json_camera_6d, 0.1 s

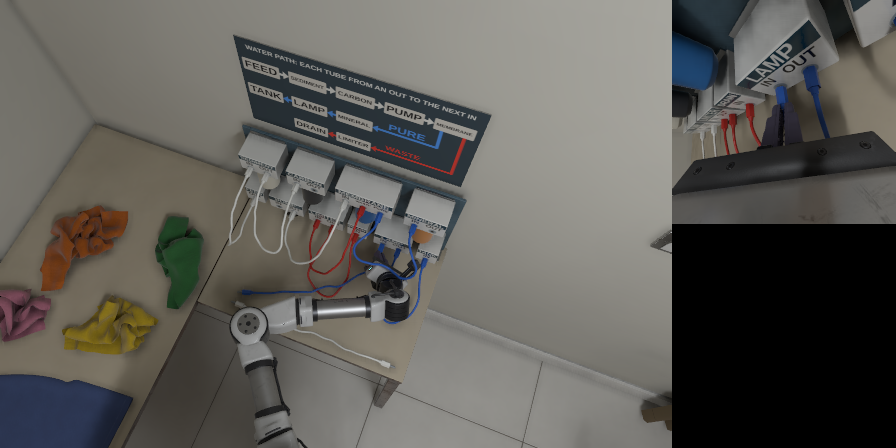R 123 92 1549, -12 -49 86, 79 48 38, 4. Base. Camera 1535, -1 -40 -91
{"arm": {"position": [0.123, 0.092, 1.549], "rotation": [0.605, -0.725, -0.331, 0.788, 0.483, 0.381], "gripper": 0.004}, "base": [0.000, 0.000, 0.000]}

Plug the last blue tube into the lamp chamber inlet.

{"arm": {"position": [0.127, 0.080, 1.555], "rotation": [0.604, -0.720, -0.341, 0.789, 0.482, 0.380], "gripper": 0.000}, "base": [0.000, 0.000, 0.000]}
